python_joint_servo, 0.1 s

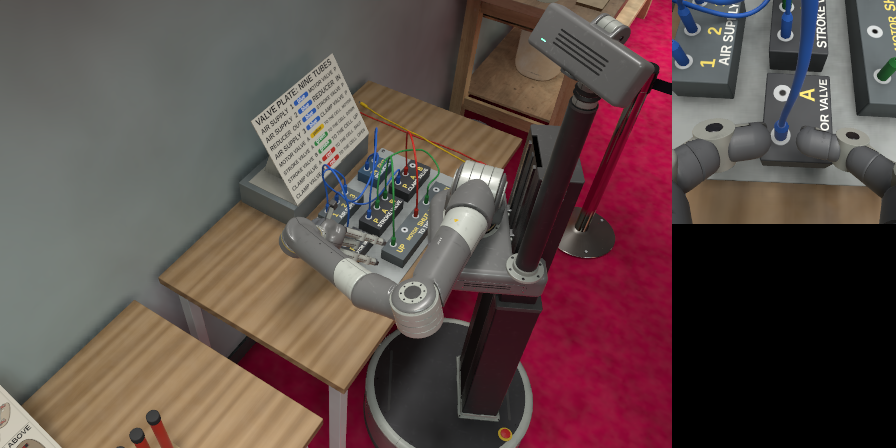R joints -74 91 -74 119 26 79 155, 399 -74 955, -34 -67 -66, -89 46 0, 17, tips 0 -21 158, 30 122 159, 0 19 160, -30 125 156. Torso joints 862. Base. Camera 298 1147 2344, 7 -67 -74, -99 -10 0
arm.servo_j([-1.290, 1.583, -1.300, 2.085, 0.445, 1.382, 2.703])
arm.gripper.move(0.017)
arm.move_thumb(0.000, -0.021, 0.158)
arm.move_index(0.030, 0.122, 0.159)
arm.move_middle(0.000, 0.019, 0.160)
arm.move_ring(-0.030, 0.125, 0.156)
torso.move(0.862)
base.move(0.000, 0.000, 0.000)

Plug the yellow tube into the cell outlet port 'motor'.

arm.servo_j([-1.311, 1.481, -1.388, 2.077, 0.341, 1.457, 2.670])
arm.move_index(0.030, 0.126, 0.156)
